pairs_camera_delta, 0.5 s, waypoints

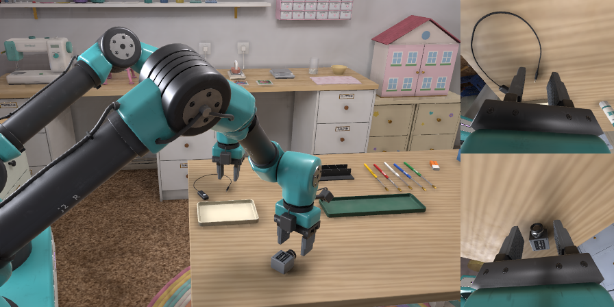R 156 214 959, 0 91 41, 74 27 -62, 55. L -5 69 1293, 0 92 40, 97 10 -23, 41. Camera 1433, 0 -91 -41

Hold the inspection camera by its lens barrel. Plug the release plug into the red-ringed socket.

R: position x=-5 y=+30 z=+12 rotation rx=-0.1 ry=+0.4 rz=+0.3 grip=-20 | L: position x=+1 y=+33 z=+11 rotation rx=+0.0 ry=-0.4 rz=-0.1 grip=-21
